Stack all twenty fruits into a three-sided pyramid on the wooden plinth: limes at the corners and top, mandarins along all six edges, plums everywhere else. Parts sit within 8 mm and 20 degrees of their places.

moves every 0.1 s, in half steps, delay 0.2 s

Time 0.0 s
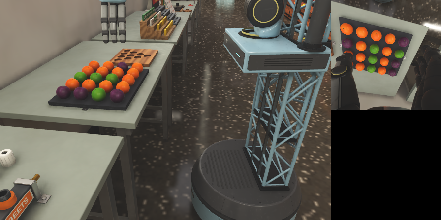C530 R454555502500600500500500400152t500408676i530590678m500590678r470590678e549423523

hold
Ri500503499r500503499
Ri500513494r500513494
Ri500520490r500520490
Ri500527483r500527483
Ri500521485r500521485
Ri500514489r500514489
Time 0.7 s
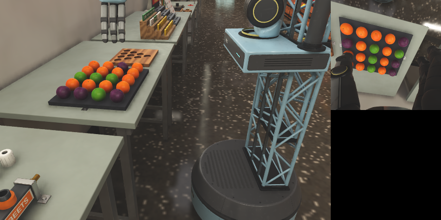C530 R454555502500600500500500400152t500407676i530610668m500590678r470610668e549423523

Ri500507494r500507494
hold
hold
R499502497500504500500t500504500m500497500
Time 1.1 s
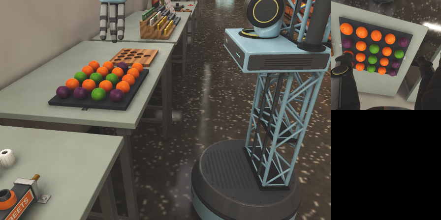C530 R454555502500600500500500400152t500407676i530624657m500590678r470624657e549423523

R500506496500508500500t500507500m500493500
R498510490500512500500t500510500m500490500
R498514487500514500500t500510499m500490499
R497518485500516500500t500510499m500490499
R496522482500518500500t500508500m500490500
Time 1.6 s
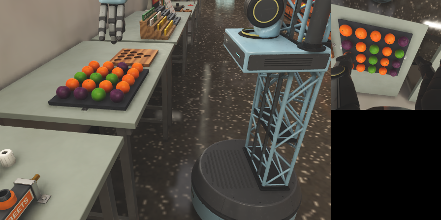C530 R454556501500600500494500400141t500416676i530624657m500581679r470624657e548423522

R496526478500520500500t500506500m500490500
R496528473500522500500t500506500m500489500
R496532469500522500500t500507500m500489500
R494536468499524502500t500508500m500489500
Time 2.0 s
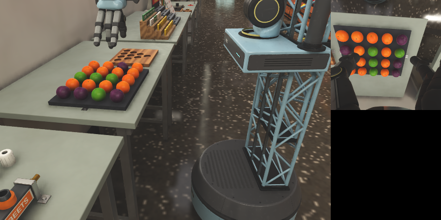C530 R453561497501600500480500402119t500426676i530624657m500568678r470624657e544425520

R495540466499524502500t500508499m500489500
R496542464500524500500t500508500m500489500
R495544463500524500500t500508500m500490500
R492544464500524500500t500509500m500495500
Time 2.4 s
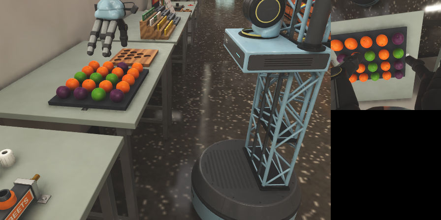C530 R452569490500600500463500407097t500434676i530624657m500554678r470624657e538428516

R494546468499524502500t500510500m500496500
R496548469499524502500t500510500
R498550474499526502500t500509500
R496550478500524500500t500501500i500500501m500494500r500500501
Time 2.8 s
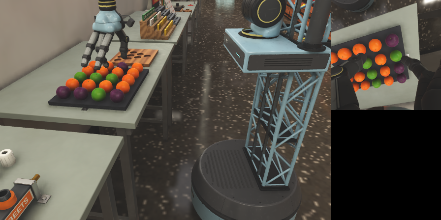C530 R451578483500600500448500415080t500444676i530624657m500547678r470624657e531432511

R498548483500524500500t500507499i500495505m500483497r500495505
R498544487500522500500t500502500i500499500m500501500r500499500
R498538490499522502500t500503500
R499534493499520502500i500504496r500504496
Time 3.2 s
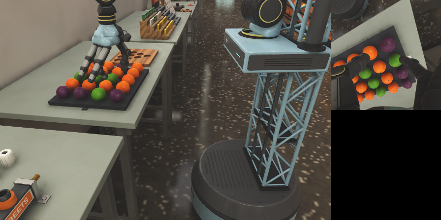C530 R450588479501600500435501424068t500449676i530624658m500540677r470624658e526436507

R500530496500518500500i500503497r500503497
R501526498500516500500i500503497m500501500r500503497
R500520500500516500500i500503497r500503497
R500516500499514502500i500503497r500503497
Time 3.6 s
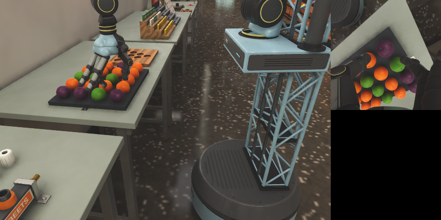C530 R450596477501600500423501436071t500452676i530620661m500546678r470620661e522440503

R500508500499510502500i500506495r500506495
hold
R500500500i500505496r500505496
Ri500503497r500503497
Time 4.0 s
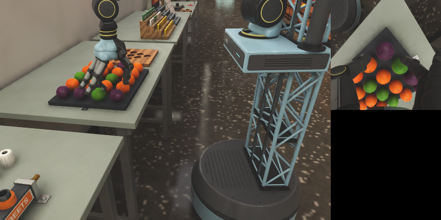C530 R450599477500600500418500442070t500452676i530619662m500546678r470619662e521441502

hold
R499510502
R501530503
R501548503t500504500m500496500
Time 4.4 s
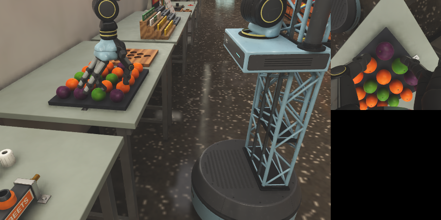C530 R450599477500600500418500443070t500452676i530624658m500546678r470624658e521441502

R501556503t500505500m500495500
R501546503t500505500m500495500
R502534501t500505500m500495500
R500518500500500500500t500505500m500495500
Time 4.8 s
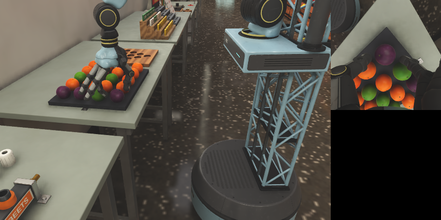C530 R450608478500600500418500443064t500455676i530625657m500542678r470625657e515446500

Rt500505500m500495500
Rt500505500m500495500
Rt500501500m500499500
Rt500503499i500498501m500495499r500499501
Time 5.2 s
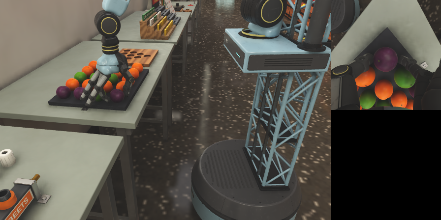C530 R450612478500600500418500443055t500459676i530625657m500537678r470625657e513448500

Rt500506499i500493506m500490498r500493506
Rt500508498i500493506m500487497
R500490500i500492506r500492506
R500472500t500509498i500492506m500488497r500492506
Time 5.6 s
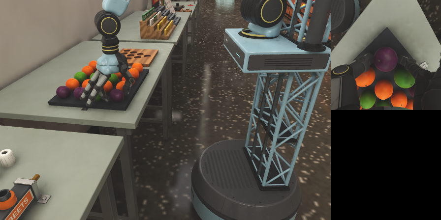C530 R450612478500600500418500443053t500460676i530621660m500536678r470621660e513448500

R502448505i500492506r500492506
R501428516i500492505r500492505
R499422545i500492505r500492505
R498430580i500492505r500492505
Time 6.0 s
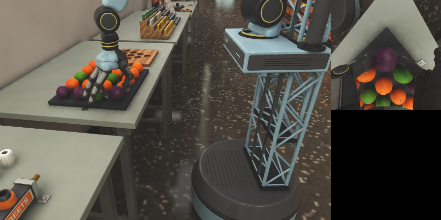C530 R450605478500600500418500443050t500461676i530611667m500535678r470612667e519443502

R498450610i500492505r500492505
R497470625501502498500i500491504r500492504
R497488630
R495498629500502500500i500496502r500496502
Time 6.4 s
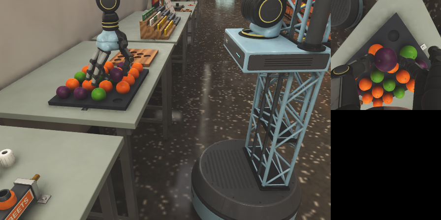C530 R450592496500600500418500443050t500462675i530601673m500535678r470602673e526436514

R497502630500502500500i500498501r500496502
R497502630
R497502630503504499500
R497504630
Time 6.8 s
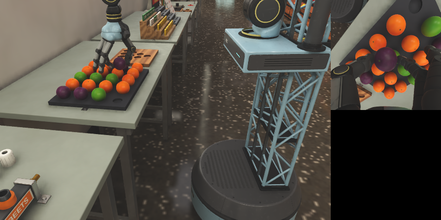C530 R449591522500600500417500444050t500462675i530596676m500535678r470596676e526436527

R497504630
R497502630500502500500
R497502630500504500500
R497502630
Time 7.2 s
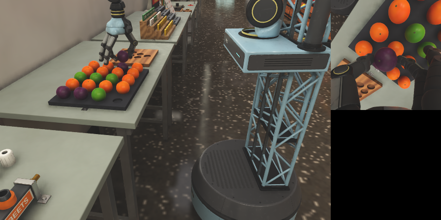C530 R449592545500600500416500445050t500462675i530595676m500535678r470595677e526437536

R497502630502502501500
R497502630502502501500
R498504628
R498504628500502500500
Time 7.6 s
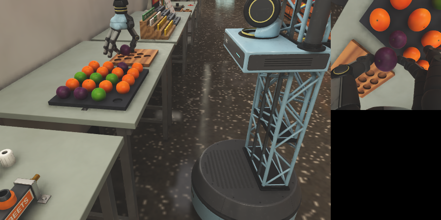C530 R448593572500600500415500447050t500462675i530595676m500535678r470595677e525440549

R498506628500504500500
R498508628
R497516616502502501500
R497524600
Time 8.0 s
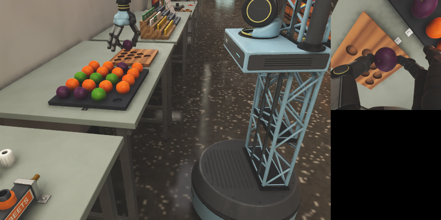C530 R448594602501600499414500449050t500462675i530595676m500535678r470595677e524448566

R498530572502502501500
R500532543
R500524518
hold
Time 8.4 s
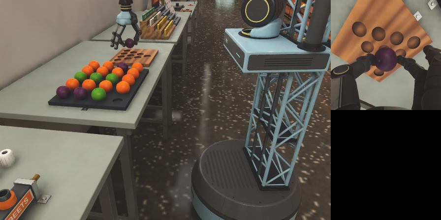C530 R448599621501600500414500450050t500462675i530595676m500535678r470595677e522456575

hold
hold
R500502500
R498516499
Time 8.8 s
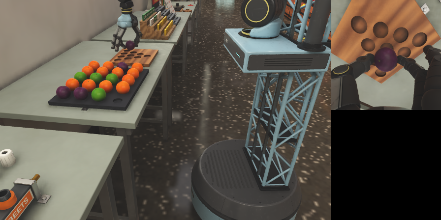C530 R448602622500600500414500450050t500462675i530595676m500535678r470595677e521457575

R499532497
R497540496
R499540497t500506499m500491498
R499530497t500502500m500497500
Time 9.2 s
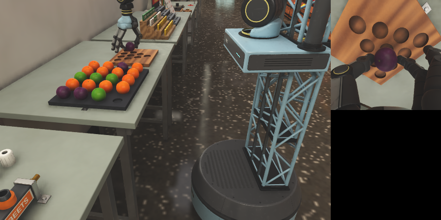C530 R447605622500600500414500450050t500462675i530595676m500535678r470595677e520458576

R500518500t500499500m500501500
R501506498
R500502500t500499500
Rt500499500m500500499
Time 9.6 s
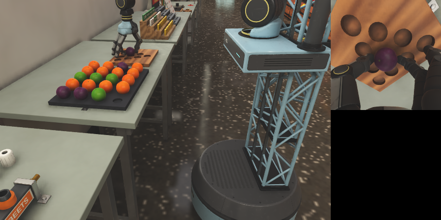C530 R447611622500600500414500450052t500461676i530595676m500536678r470595677e518462577

Rt500497500m500502500
Rt500493500i500510495m500508500r500510495
R501486498t500492500i500519489m500508500r500517491
R501470498t500496500i500520488m500505500r500519489
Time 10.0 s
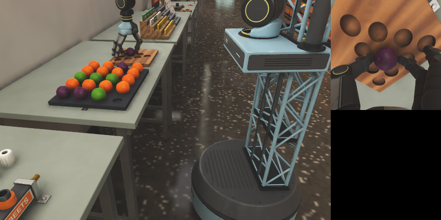C530 R447612622500600500414500450056t500459676i530595676m500538678r470595677e518462578

R492448485i500518488r500516489
R481432467i500511492r500512491
R462434435i500508494r500510492
R448450407
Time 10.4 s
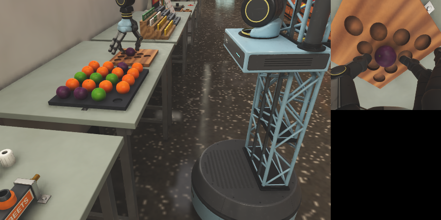C530 R447606621500600500414500450068t500453676i530616664m500544678r470614666e519459576

R437472388r500503497
R433484383i500501499
R433490383
R431494382r500504497
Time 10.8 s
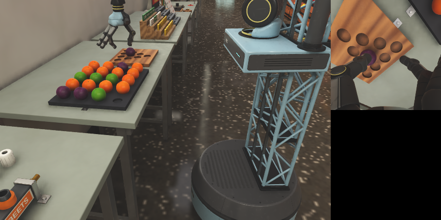C530 R435595601500600500414501450068t500453676i530624658m500544678r470623659e516453562

R431496382
R434498381r500503497
R433498383499500502500r500501499
R435500384
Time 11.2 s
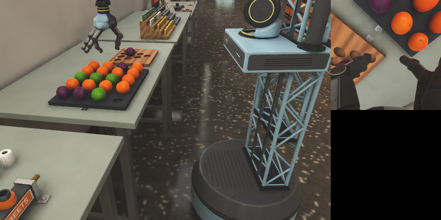C530 R421594577501600501414501450068t500453676i530624657m500544678r470624657e509456549

R437504392
R445508403
R460516429
R474522455e478522473
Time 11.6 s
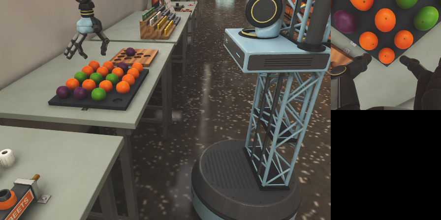C530 R409594556500600500413500450068t500453676i530624657m500544678r470625657e503459541

R489518478
R496508491
hold
hold
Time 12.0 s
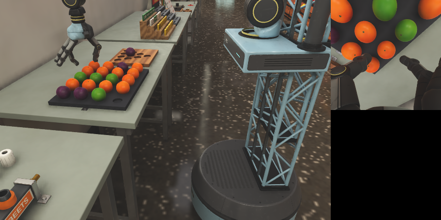C530 R403598545500600500413501450068t500453676i530624657m500544678r470625657e498464535

R499520502
R501540503t500502500m500498500
R501556503t500505500m500495500
R499556502
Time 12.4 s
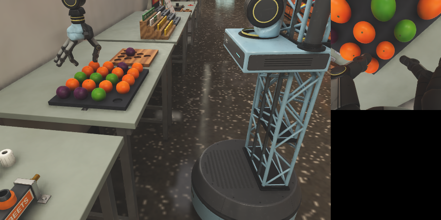C530 R403599545500600500414500450068t500453676i530624657m500544678r470625657e498464535

R500544500t500505500m500495500
R502530501t500505500m500495500
R500514500t500505500m500495500
Rt500501500m500495500
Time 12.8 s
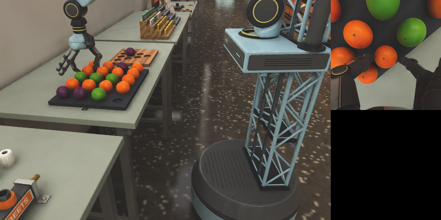C530 R403611545500600500414500450058t500458676i530624657m500539678r470625657e494471536

Rt500502500i500499501m500496500r500499501
Rt500505499i500495504m500493499r500494505
R502498501t500508498i500493506m500489497r500493506
R502484501i500492506r500492506
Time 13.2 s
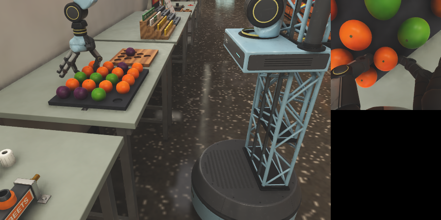C530 R403612545500600500414500450054t500460676i530623658m500537678r470623658e494471536

R502464501t500509499i500492506m500488498r500492506
R504438509i500492506r500492506
R511422522i500492505r500492505
R527422553i500492505m500488497r500492505
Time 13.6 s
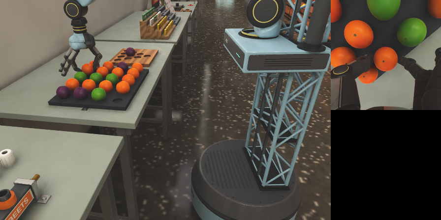C530 R403605546500600500414500450051t500461676i530613666m500536678r470613666e496467536

R542434583500502500500i500492505r500492505
R552456607i500492505r500492505
R557476614499504497500i500492505r500492505
R559492615i500494503r500493504
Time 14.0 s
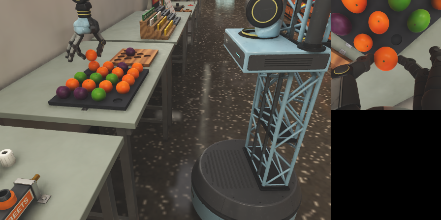C530 R411592561499600500413499450051t500461676i530603672m500536678r470604672e505457542

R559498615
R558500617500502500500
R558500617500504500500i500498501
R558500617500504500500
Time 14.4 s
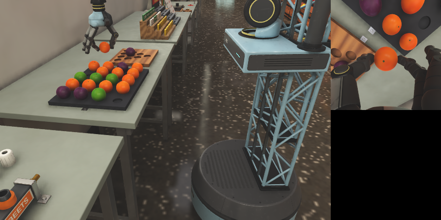C530 R423591584500600500412500452051t500461676i530597675m500536678r470597676e512454554

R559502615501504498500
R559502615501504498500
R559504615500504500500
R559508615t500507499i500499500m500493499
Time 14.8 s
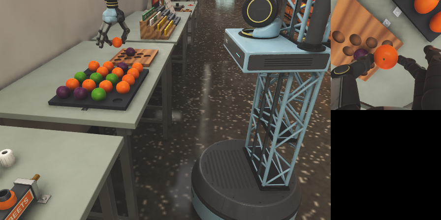C530 R435591608500600500411500454038t500466675i530596676m500527676r470597676e518454566

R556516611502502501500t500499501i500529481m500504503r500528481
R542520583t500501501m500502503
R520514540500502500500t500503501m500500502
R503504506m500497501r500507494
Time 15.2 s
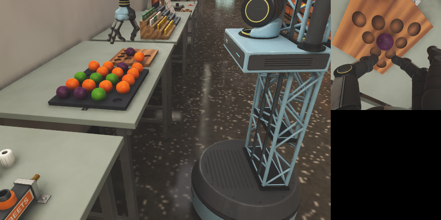C530 R446594630500600500410500456034t500469675i530618663m500526677r470618663e523456577

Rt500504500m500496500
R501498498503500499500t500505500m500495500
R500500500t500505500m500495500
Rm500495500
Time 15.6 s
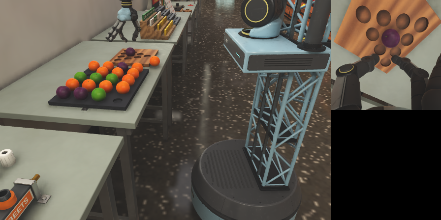C530 R447594631500600500410500456025t500474676i530624658m500522678r470624657e523457577

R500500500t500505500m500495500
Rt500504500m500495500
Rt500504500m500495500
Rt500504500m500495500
